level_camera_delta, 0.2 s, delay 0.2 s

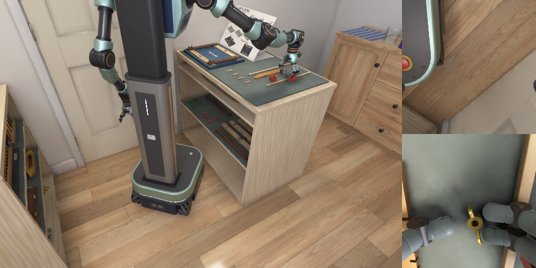R 529 668 1413, 1 100 -1, 57 -1 -82, 23, tips 0 -21 130, 12 20 130, -12 19 130. L -473 991 1356, -6 100 1, -95 -6 29, 126, tips 0 75 145, 12 -74 147, -12 -74 147. Base. Camera 1480, 0 62 78, 100 0 0

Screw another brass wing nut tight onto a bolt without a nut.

R500505499501500501477t500507500i500493501m500493500 L500500500500500500500
